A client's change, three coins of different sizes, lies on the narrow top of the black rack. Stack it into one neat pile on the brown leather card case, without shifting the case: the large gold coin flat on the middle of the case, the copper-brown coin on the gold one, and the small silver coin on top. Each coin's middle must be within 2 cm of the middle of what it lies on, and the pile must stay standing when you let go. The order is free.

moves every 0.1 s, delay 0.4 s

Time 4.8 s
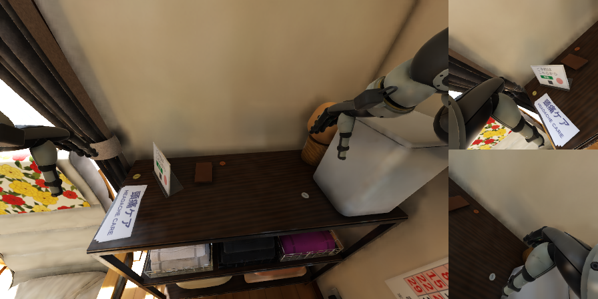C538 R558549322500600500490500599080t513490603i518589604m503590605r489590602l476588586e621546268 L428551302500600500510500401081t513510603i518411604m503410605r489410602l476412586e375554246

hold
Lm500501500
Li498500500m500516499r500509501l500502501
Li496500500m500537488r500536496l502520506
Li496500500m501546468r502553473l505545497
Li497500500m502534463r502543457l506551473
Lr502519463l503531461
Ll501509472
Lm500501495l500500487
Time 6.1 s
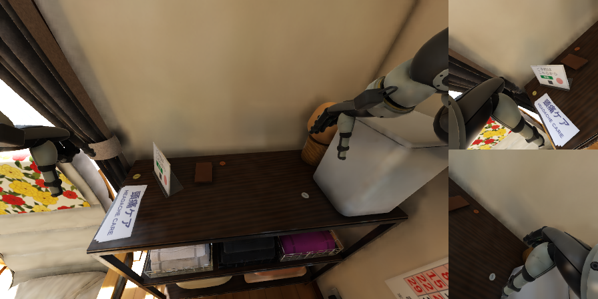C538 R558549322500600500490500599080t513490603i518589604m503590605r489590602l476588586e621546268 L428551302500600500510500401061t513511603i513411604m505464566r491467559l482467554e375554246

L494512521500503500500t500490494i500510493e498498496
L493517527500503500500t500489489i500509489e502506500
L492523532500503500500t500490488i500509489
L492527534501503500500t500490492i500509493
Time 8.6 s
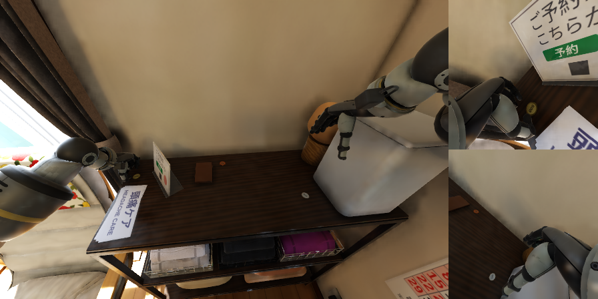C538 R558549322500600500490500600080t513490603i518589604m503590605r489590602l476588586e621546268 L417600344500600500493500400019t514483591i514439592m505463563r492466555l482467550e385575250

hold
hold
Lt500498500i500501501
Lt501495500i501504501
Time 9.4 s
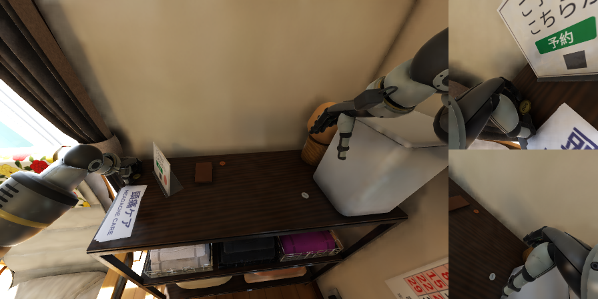C538 R558549322500600500490500600080t513490603i518589604m503590605r489590602l476588586e621546268 L418605345500600501493501400019t514482590i514439591m505463563r492466555l482467550e386577250

Lt500498501i500502501
Lt500500499i500501500m500500499
Lt500498499i500503499m500500497r500500498l501500498
hold
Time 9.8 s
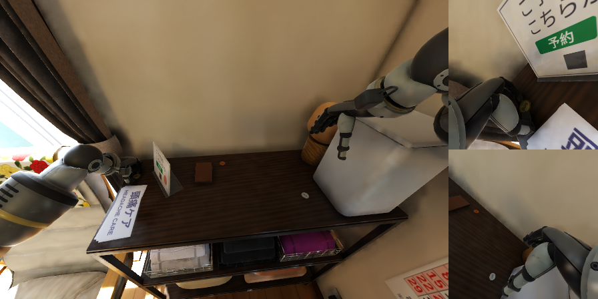C538 R558549322500600500490500599080t513490603i518589604m503590605r489590602l476588586e621546268 L418605345500600501493501400012t514478590i514443591m505463563r492466555l482467550e386577250

Lt500497500i500504500m500500497r500500497
L500500499m500500497l500500498
L500496499
L500491500t501496499i501505499m500500497r500500498l500500498
L500488500i501505498r500500498l500500498
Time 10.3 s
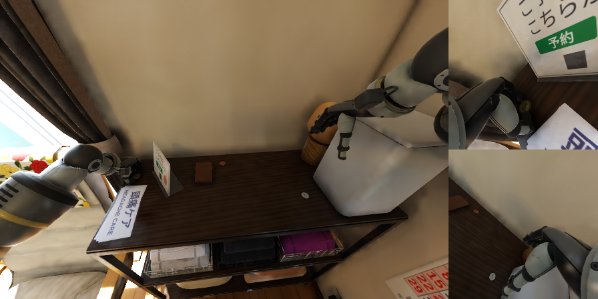C538 R558549322500600500490500599080t513490603i518589604m503590605r489590602l476588586e621546268 L418605345500600501493501400012t514478590i514444591m505463560r492466554l483467548e386577250

L500492500m500500498r500500498
L500497500t500495498m500499498r499499498l500499499
Ll500499499
hold
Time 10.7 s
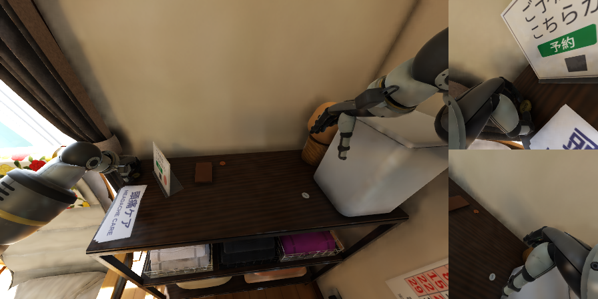C538 R558549322500600500490500599080t513490603i518589604m503590605r489590602l476588586e621546268 L418602344500600500493500400012t514478591i514444592m505463556r492466551l482467546e386576250

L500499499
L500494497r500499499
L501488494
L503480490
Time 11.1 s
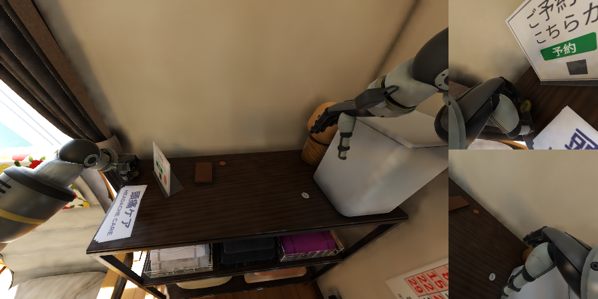C538 R558549322500600500490500600080t513490603i518589604m503590605r489590602l476588586e621546268 L418601344500600500493500400012t514478591i515444592m505462554r491465549l482466544e385575250

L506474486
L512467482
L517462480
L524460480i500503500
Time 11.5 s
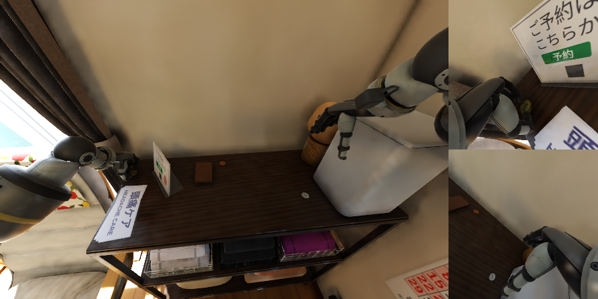C538 R558549322500600500490500600080t513490603i518589604m503590605r489590602l476588586e621546268 L418597342500600500493500400012t514478591i515444592m505462554r491465548l482466544e384574250

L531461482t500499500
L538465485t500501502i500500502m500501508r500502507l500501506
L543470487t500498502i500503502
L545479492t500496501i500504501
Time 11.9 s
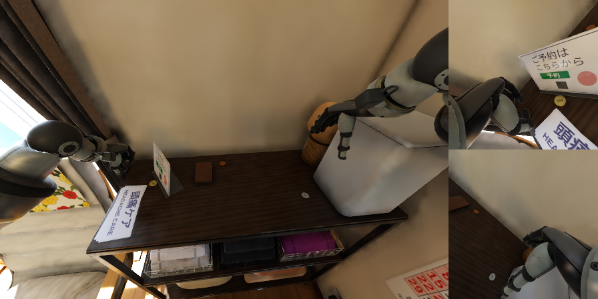C538 R558549322500600500490500600080t513490603i518589604m503590605r489590602l476588586e621546268 L424582335500600501493501400006t514474589i515449590m505462554r491465548l482466544e382570250

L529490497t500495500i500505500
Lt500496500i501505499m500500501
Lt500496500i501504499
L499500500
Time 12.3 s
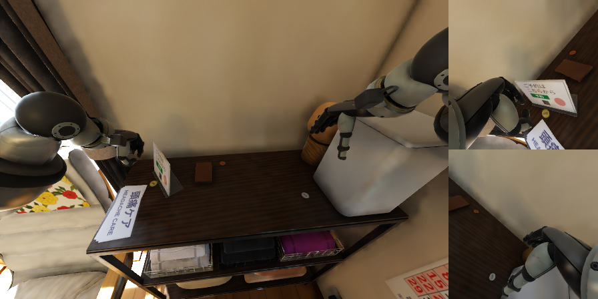C538 R558549322500600500490500600080t513490603i518589604m503590605r489590602l476588586e621546268 L441568328500600501493501400003t514472591i515451592m505464561r492467555l482467549e387568261

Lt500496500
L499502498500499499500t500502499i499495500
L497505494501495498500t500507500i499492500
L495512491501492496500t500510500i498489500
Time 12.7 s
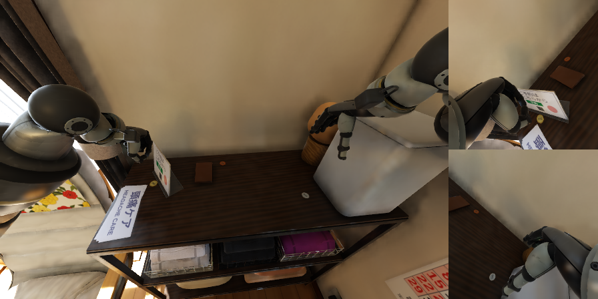C538 R558549322500600500490500600080t513490603i518589604m503590605r489590602l476588586e621546268 L446566328500600500493500400000t514467591i516457591m505464562r491467555l482467550e391568267

L493521491501489494500t500511501i499489500
L490531495501487493500t499510501i498490500
L488539503501486492500i499494500
L488543510502486492500t500504499
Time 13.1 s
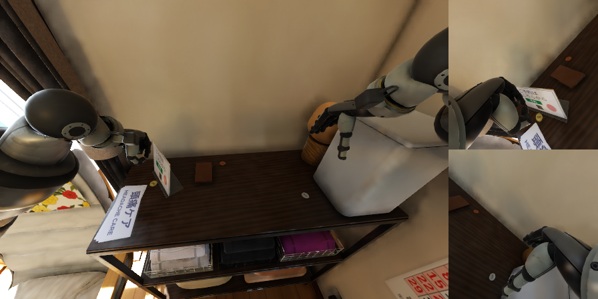C538 R558549322500600500490500600080t513490603i518589604m503590605r489590602l476588586e621546268 L445568326502600501498501400001t514471591i515451591m505464562r491467555l482467550e390568265

L489541516502486493500
L491536518502486493500
L493529517501486492500
L495522514501487493500
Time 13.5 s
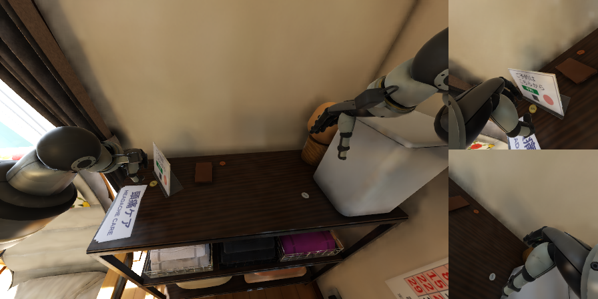C538 R558549322500600500490500599080t513490603i518589604m503590605r489590602l476588586e621546268 L441582326513599504517502401018t514482592i514439592m505464562r491467555l482467550e387575255

L497514511501491496500
L499508507501495498500
L499503503
hold
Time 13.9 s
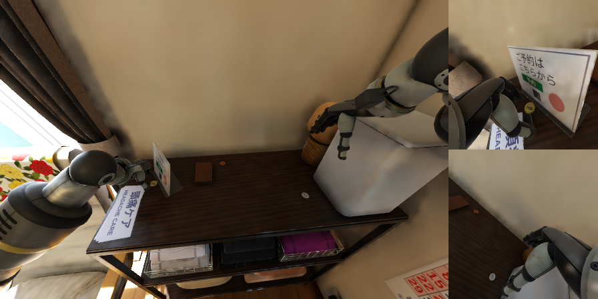C538 R558549322500600500490500599080t513490603i518589604m503590605r489590602l476588586e621546268 L438596333522597509537500407019t514483590i514439592m505464562r491467555l482467550e390583249

L500500500
hold
L500502501
L500507502
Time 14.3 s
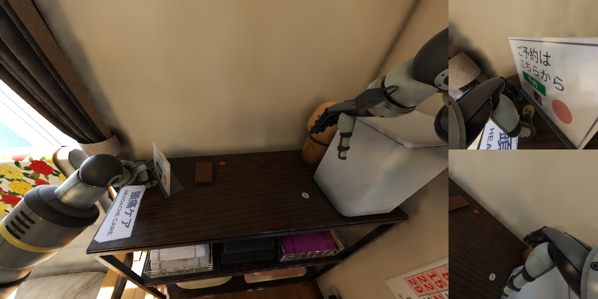C538 R558549322500600500490500599080t513490603i518589604m503590605r489590602l476588586e621546268 L437599336524596512543500410019t514483590i514439592m505464562r491467555l482467550e393586249

L500511502
L500512501
L500509500
L500506500
L500504500
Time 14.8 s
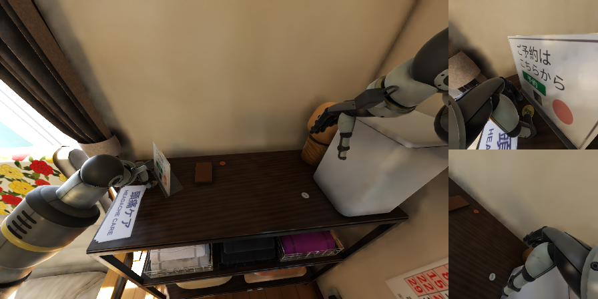C538 R558549322500600500490500600080t513490603i518589604m503590605r489590602l476588586e621546268 L437600336524596512543500410019t514483590i514439592m505464562r491467555l482467550e393586248

L500503500
hold
hold
Lt500497500i500502500
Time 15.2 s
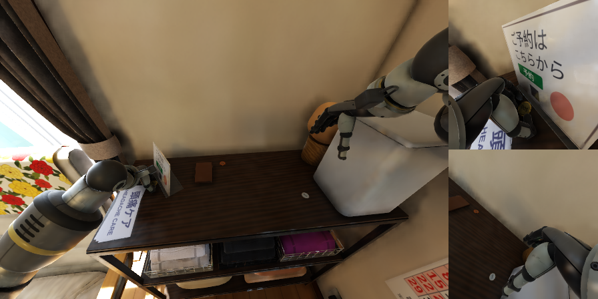C538 R558549322500600500490500600080t513490603i518589604m503590605r489590602l476588586e621546268 L437604336524596512543500410019t514483590i514439591m505464562r491467555l482467550e393587247

Lt500495500i500505500
hold
Li501504501
Li501504501
Lt500498501i501504501
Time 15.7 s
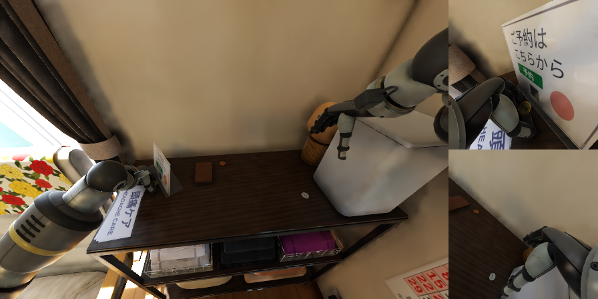C538 R558549322500600500490500600080t513490603i518589604m503590605r489590602l476588586e621546268 L437605337524596512543500410018t514482590i514440591m505464562r491467555l482467550e393587247

Lt499500500i500501499
Lt500497499i500503498m500500497r500500498l501500498
L501501500
L500497500t500496499i501505498r500500497
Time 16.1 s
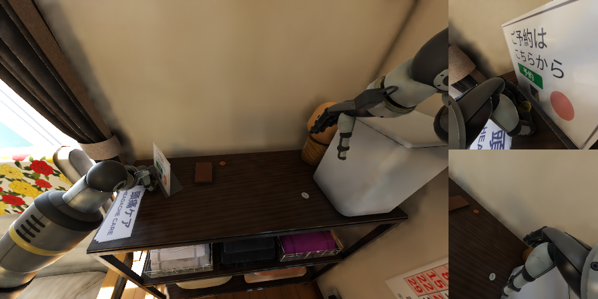C538 R558549322500600500490500599080t513490603i518589604m503590605r489590602l476588586e621546268 L437604337524596512543500410013t515479590i515445592m505464562r491467555l482467550e393587247

L500493500m500500497l500500498
L500488500t500498499i501504499r500500498
L500488500i500504499m500500497r500499498l500500498e497494504
L500493500m500500499l500499499
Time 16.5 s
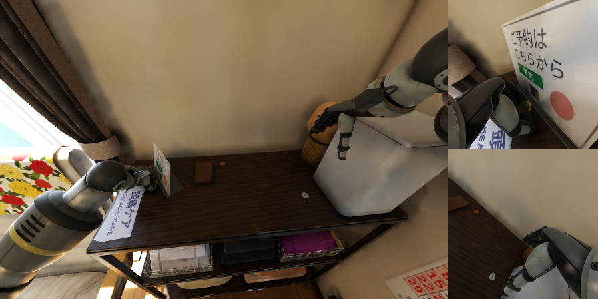C538 R558549322500600500490500599080t513490603i518589604m503590605r489590602l476588586e621546268 L437604336524596512543500410012t515479590i515444591m505463560r492467554l482467548e393587247

hold
hold
L500496500
L500490499500499499500
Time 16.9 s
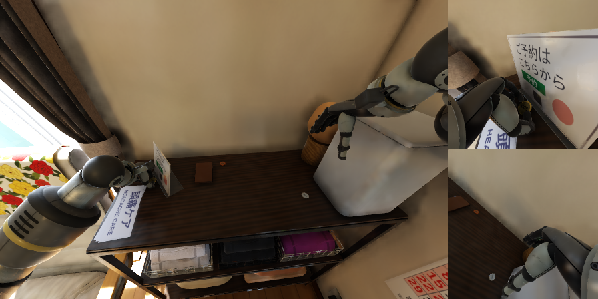C538 R558549322500600500490500599080t513490603i518589604m503590605r489590602l476588586e621546268 L437600337524596512543500410012t515478591i515444592m505463557r492466551l482467546e393586249

L500483498
L500478497500499500500
L502471498500499501500
L504465499500498500500
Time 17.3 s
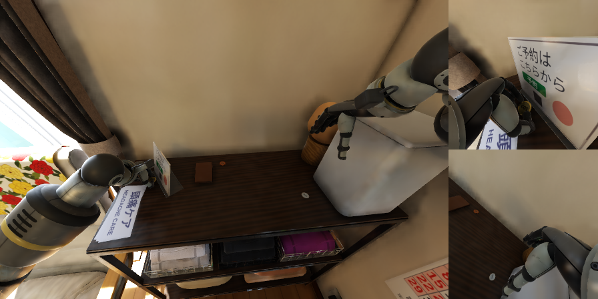C538 R558549322500600500490500600080t513490603i518589604m503590605r489590602l476588586e621546268 L437599336525596512543500410012t515478591i514444592m505463557r492466551l482466546e393586249

L508459500
L512456502500499500500
L518457506
L524462510499499500500e514476539
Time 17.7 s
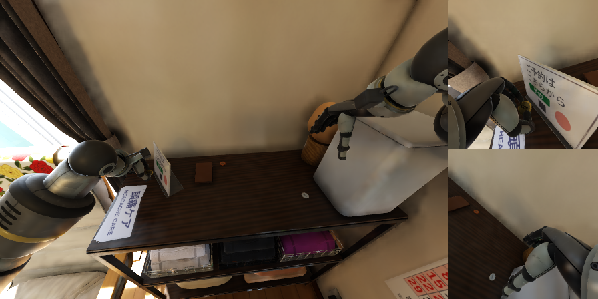C538 R558549322500600500490500600080t513490603i518589604m503590605r489590602l476588586e621546268 L438588335524596513545500411012t515478591i514444592m505463557r492466551l482466546e392583253

L531471514499498500500e510468538
L537482516e510465534
L539498517500499500500e515478527
L539512517t499498499e523495521
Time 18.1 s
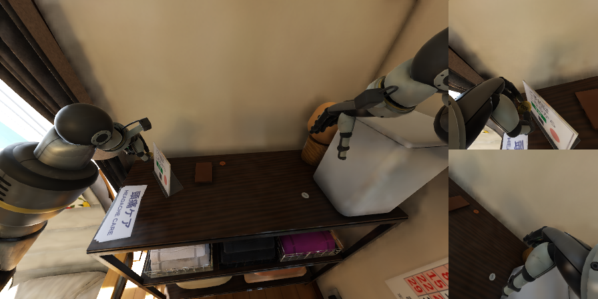C538 R558549322500600500490500600080t513490603i518589604m503590605r489590602l476588586e621546268 L444570337524596513546500411012t515478591i514444592m505463557r492466551l482466546e397578265

L535526515500499500500e525510513
L531534512501498500500e522516507
L526539507e517519501
L522541505500499499500e514519497
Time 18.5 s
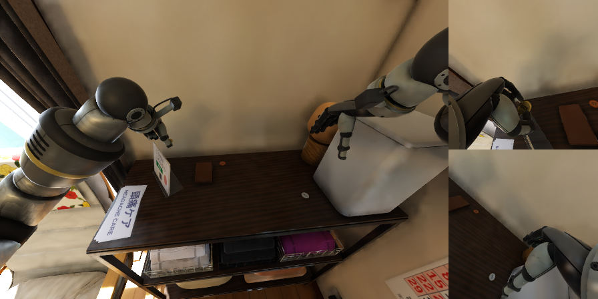C538 R558549322500600500490500600080t513490603i518589604m503590605r489590602l476588586e621546268 L459565344524596513548500413012t515478591i514444592m505463557r492466551l482466546e402565280

L518542504500499499500
L515541502500498500500
L512535500
L508528499500499500500
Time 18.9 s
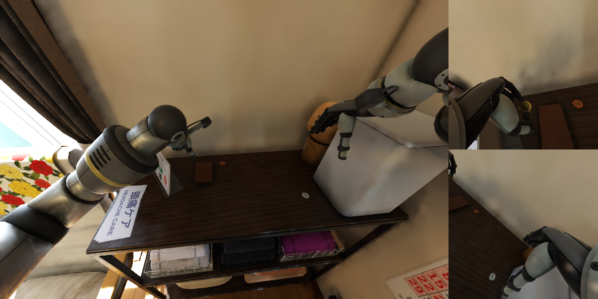C538 R558549322500600500490500599080t513490603i518589604m503590605r489590602l476588586e621546268 L472580348523596514550500414012t514478591i514444592m505463557r492466551l482466546e411571283

L505520499
L504514499501499500500
L503509500
L501505500
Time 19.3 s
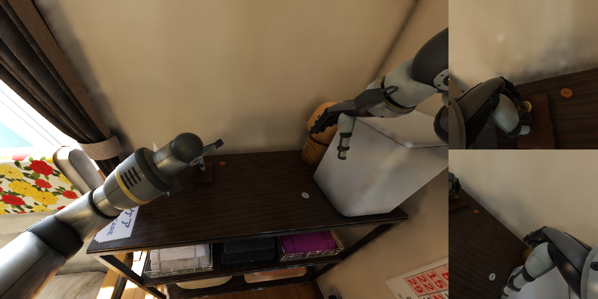C538 R558549322500600500490500600080t513490603i518589604m503590605r489590602l476588586e621546268 L478596349523596514552500415012t514478591i514444592m505463557r492466551l482466546e417579281

L500502500
hold
hold
Lt500499499i501502499
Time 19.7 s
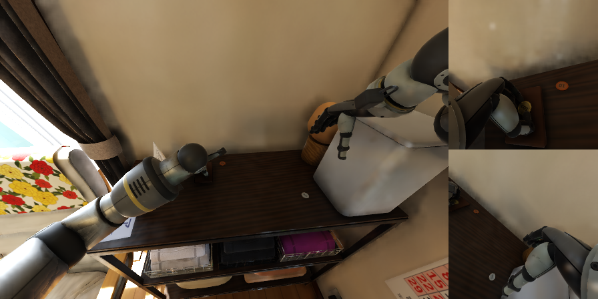C538 R558549322500600500490500600080t513490603i518589604m503590605r489590602l476588586e621546268 L480601349523596515553500415012t514478591i514444592m505463557r492466551l482466546e418582279

Lt500500501i500501500
Lt500501500i500499500
hold
Lt500502500i500498500
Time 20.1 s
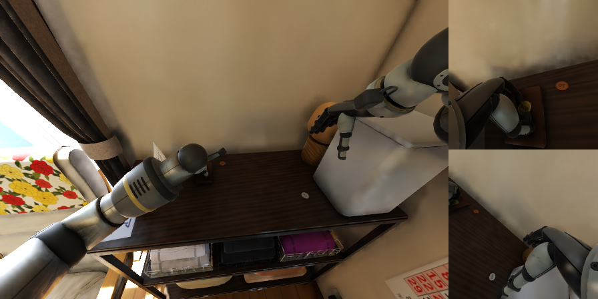C538 R558549322500600500490500600080t513490603i518589604m503590605r489590602l476588586e621546268 L480601349523596515553500415012t514478591i514444592m505463557r492466551l482466546e418582279

Lt499503500
Lt499504501i499496501
hold
L500499500t500503501i499496501
L500497500e499496503
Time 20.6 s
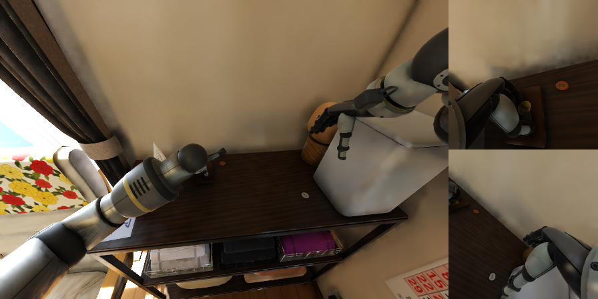C538 R558549322500600500490500599080t513490603i518589604m503590605r489590602l476588586e621546268 L480602349523596515553500415013t515479590i515444591m505463557r492466551l482466546e418582279

L502492500498498501500
L506487499497496503500t500499500m500500501r500500501l500500501
L514485498496495505500t500498499i500501499m500500503r500500502l500501502
L524486498495493507500m500500504r500501503l501501502
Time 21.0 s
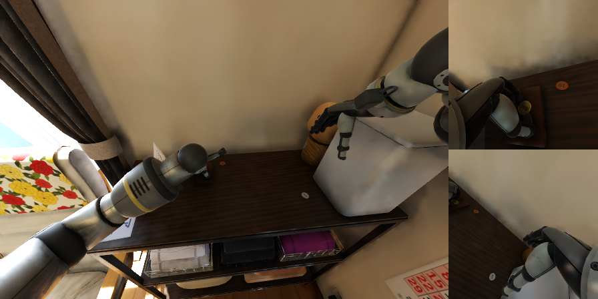C538 R558549322500600500490500599080t513490603i518589604m503590605r489590602l476588586e621546268 L480601349523596515553500415018t514482591i514441592m505463557r492466551l482466546e418582279

L531492505494492507500m500500504l501501502e540483525
L534502516494492507500t500499500i500501500r500500502e543476526
L527508525494492507500l500500502e543478521
L516510527495492507500m500500501r500500502e540483514
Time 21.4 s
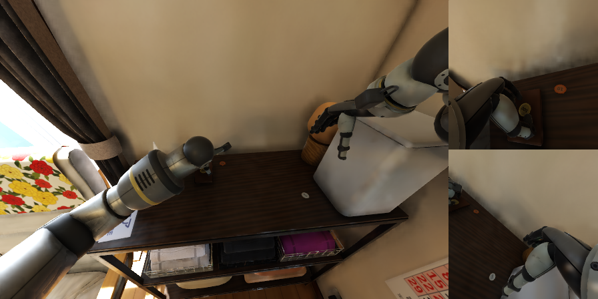C538 R558549322500600500490500600080t513490603i518589604m503590605r489590602l476588586e621546268 L482597348519597512557499418019t514483591i514439592m505463558r492466552l482466547e423579284

L507508523496494506500r500500501
L502506516497496504500
L501504509498498502500
L500501504500499501500
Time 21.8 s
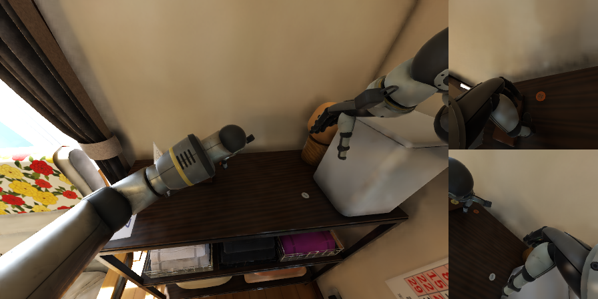C538 R558549322500600500490500600080t513490603i518589604m503590605r489590602l476588586e621546268 L495597354507600505567499425017t514481590i514440592m505464562r492466554l482467549e441571294

hold
hold
hold
L500506501
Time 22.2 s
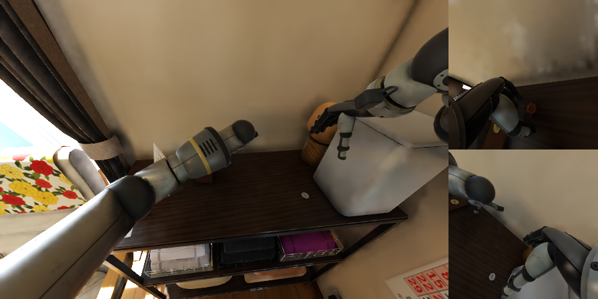C538 R558549322500600500490500600080t513490603i518589604m503590605r489590602l476588586e621546268 L497599361500600500572500430016t514481590i514440592m505464562r492466555l482467550e450567296

L500511501
L500513501
L500511501
L500508500
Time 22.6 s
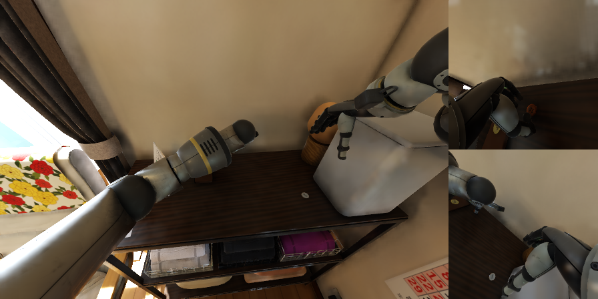C538 R558549322500600500490500600080t513490603i518589604m503590605r489590602l476588586e621546268 L497599361500600500572500430017t514481590i514440592m505464562r492466555l482467550e451567296

L500505500
hold
hold
Lt500498500i500501500
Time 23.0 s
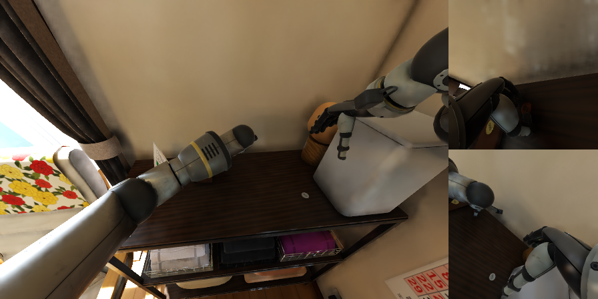C538 R558549322500600500490500600080t513490603i518589604m503590605r489590602l476588586e621546268 L497604362500600500572500430017t514481590i514440592m505464562r492466555l482467550e451569296

Lt500495500i500504500
Li500504501
Li500504501
Li500504501
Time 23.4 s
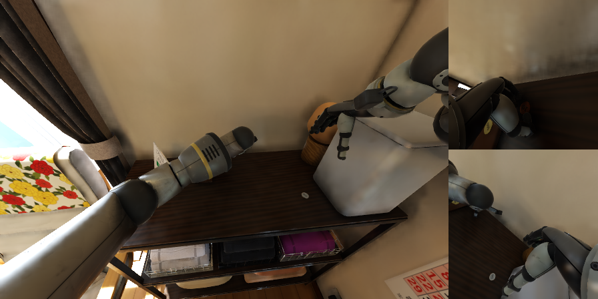C538 R558549322500600500490500599080t513490603i518589604m503590605r489590602l476588586e621546268 L496605362500600501572501430016t514481590i514441591m505464562r492466555l482467550e451569296

Li500504501
L500503499t500502500i500501500
L500503499t500499499i500502499m500500498r500500499l500500499
Lt500497499i500503499m500500497r500500497l501500498
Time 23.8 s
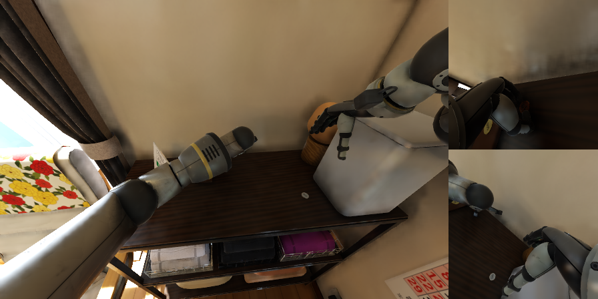C538 R558549322500600500490500599080t513490603i518589604m503590605r489590602l476588586e621546268 L497605362500600501572500430010t514477590i514444591m505464562r492466555l482467550e451569296

L500499499t501496499
L500494500i501504499m500500497l501500498
L500489500r500500498l500500498
L500487500t500496499i501505499m500500497r500500498l500500498
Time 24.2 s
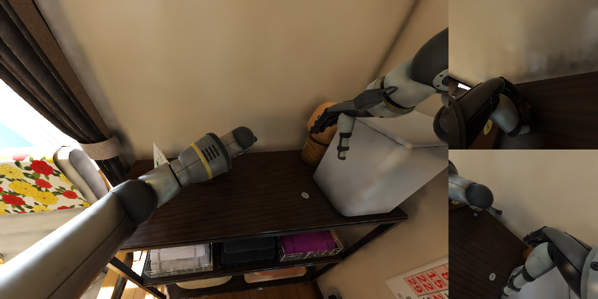C538 R558549322500600500490500599080t513490603i518589604m503590605r489590602l476588586e621546268 L496605362500600501572500430010t514477590i515445591m505463561r492466555l482467550e451569295

L500492500
Lm500500497r500500498l500500498
L500500500
hold
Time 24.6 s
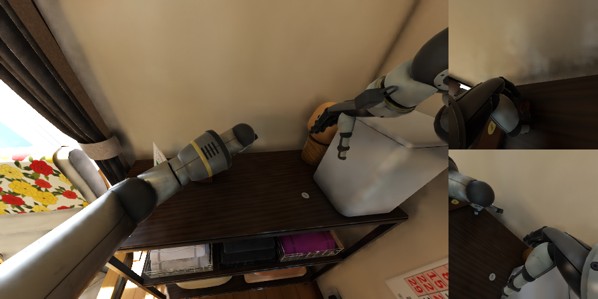C538 R558549322500600500490500599080t513490603i518589604m503590605r489590602l476588586e621546268 L497602362500600500572500430010t515477590i515446591m506463558r492466552l482467547e451568296

L499499499500501500500
L496496498500504500500m500499500r500499499l500499499
L493493495500508500500
L487491490500513500500e470500498
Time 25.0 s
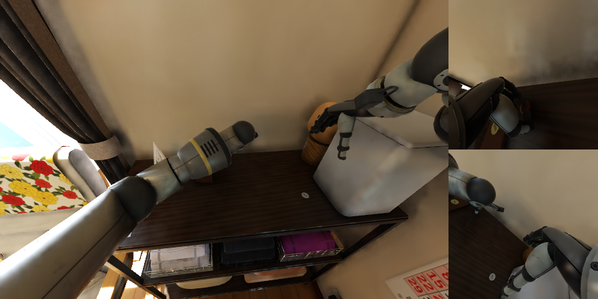C538 R558549322500600500490500600080t513490603i518589604m503590605r489590602l476588586e621546268 L497600362500600500572500430010t514477591i515446592m506463555r492467550l482467545e451567296

L480490485499516500500e459500496
L474493481500518500500r499499499l500499500e450496493
L472498479500518500500e448495489
L476505481499517500500e456499486
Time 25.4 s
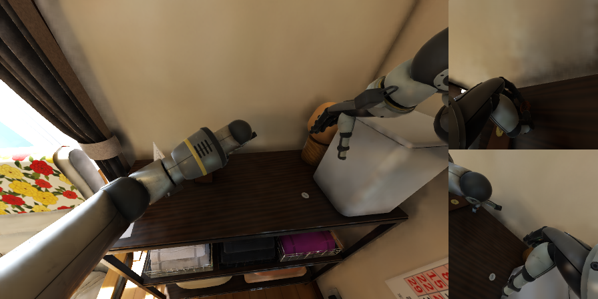C538 R558549322500600500490500599080t513490603i518589604m503590605r489590602l476588586e621546268 L494598360500600501566500424010t514477591i515446592m506463554r492466549l482466544e447568296

L483510486499517500500
L490512492499513500500
L494510496500508500500
L498507498500504500500
